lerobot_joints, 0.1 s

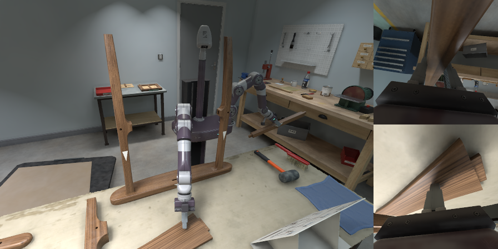R joints 21 56 35 41 2 21 -3, 634 -406 756, 42 -15 -89, 33 94 -1, 0. L joints 80 15 34 113 0 -33 0, 142 655 899, 13 76 -63, -99 17 -1, 40. Torso joints 634. Base. Camera 1203 -660 1588, -82 36 -43, 39 92 3
{"right_j1.pos": 21.1, "right_j2.pos": 55.8, "right_j3.pos": 35.0, "right_j4.pos": 41.1, "right_j5.pos": 1.8, "right_j6.pos": 21.3, "right_j7.pos": -3.5, "right_grip.pos": 0, "left_j1.pos": 80.0, "left_j2.pos": 14.9, "left_j3.pos": 34.1, "left_j4.pos": 113.2, "left_j5.pos": 0.1, "left_j6.pos": -33.1, "left_j7.pos": 0.4, "left_grip.pos": 42, "t1.pos": 634.2, "forward.pos": 0.0, "left.pos": 0.0, "turn_left.pos": 0.0}

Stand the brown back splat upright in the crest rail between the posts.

{"right_j1.pos": 22.8, "right_j2.pos": 53.4, "right_j3.pos": 35.7, "right_j4.pos": 44.7, "right_j5.pos": 2.5, "right_j6.pos": 27.6, "right_j7.pos": -5.6, "right_grip.pos": 0, "left_j1.pos": 79.9, "left_j2.pos": 14.4, "left_j3.pos": 34.1, "left_j4.pos": 113.6, "left_j5.pos": 0.3, "left_j6.pos": -33.1, "left_j7.pos": 0.3, "left_grip.pos": 32, "t1.pos": 633.7, "forward.pos": -0.1, "left.pos": 0.0, "turn_left.pos": 0.0}
